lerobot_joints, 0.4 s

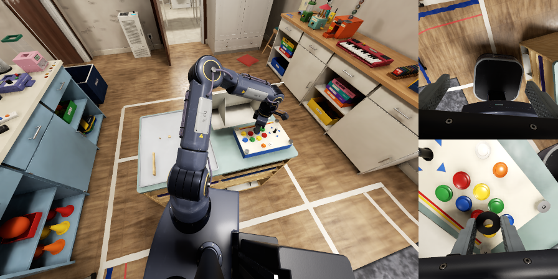R joints 96 36 -54 86 49 66 38, -227 -574 142, 0 1 -100, 31 95 1, 34. L joints -23 17 2 86 -19 86 28, 425 131 377, 0 0 -100, 0 -100 0, 110. Torso joints 474. Base. Head -83 57. Camera -21 -72 755, 7 -55 -83, -99 -12 0
{"right_j1.pos": 95.8, "right_j2.pos": 35.9, "right_j3.pos": -54.4, "right_j4.pos": 86.0, "right_j5.pos": 49.1, "right_j6.pos": 66.0, "right_j7.pos": 38.0, "right_grip.pos": 31, "left_j1.pos": -23.0, "left_j2.pos": 16.6, "left_j3.pos": 1.9, "left_j4.pos": 86.5, "left_j5.pos": -18.6, "left_j6.pos": 85.9, "left_j7.pos": 27.7, "left_grip.pos": 100, "t1.pos": 474.1, "forward.pos": 0.0, "left.pos": 0.0, "turn_left.pos": 0.0, "pan.pos": -83.1, "tilt.pos": 56.5}

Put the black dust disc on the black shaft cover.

{"right_j1.pos": 113.3, "right_j2.pos": 47.1, "right_j3.pos": -50.2, "right_j4.pos": 58.7, "right_j5.pos": 52.6, "right_j6.pos": 78.9, "right_j7.pos": 41.8, "right_grip.pos": 22, "left_j1.pos": -23.0, "left_j2.pos": 16.6, "left_j3.pos": 1.8, "left_j4.pos": 86.5, "left_j5.pos": -18.7, "left_j6.pos": 85.9, "left_j7.pos": 27.7, "left_grip.pos": 100, "t1.pos": 474.1, "forward.pos": 0.0, "left.pos": 0.0, "turn_left.pos": 0.0, "pan.pos": -83.0, "tilt.pos": 56.5}
